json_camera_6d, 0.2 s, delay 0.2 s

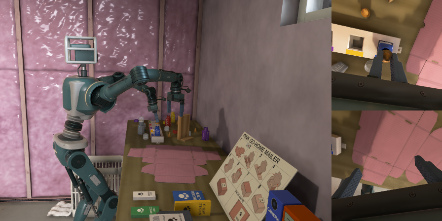R 55 13 1607, -3 98 21, 59 19 -79, 110. L -59 69 1871, 22 95 22, 10 21 -97, 16. Base. Camera 1424, 4 -98 -21
{"right": {"position": [0.055, 0.013, 1.607], "rotation": [0.809, -0.094, 0.581, 0.587, 0.187, -0.787], "gripper": 0.110}, "left": {"position": [-0.059, 0.069, 1.871], "rotation": [0.970, -0.240, 0.048, 0.099, 0.205, -0.974], "gripper": 0.016}, "base": [0.000, 0.000, 0.000]}

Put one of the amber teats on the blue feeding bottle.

{"right": {"position": [0.055, 0.013, 1.608], "rotation": [0.809, -0.094, 0.581, 0.587, 0.188, -0.787], "gripper": 0.110}, "left": {"position": [-0.057, 0.076, 1.872], "rotation": [0.968, -0.247, 0.046, 0.098, 0.205, -0.974], "gripper": 0.014}, "base": [0.000, 0.000, 0.000]}
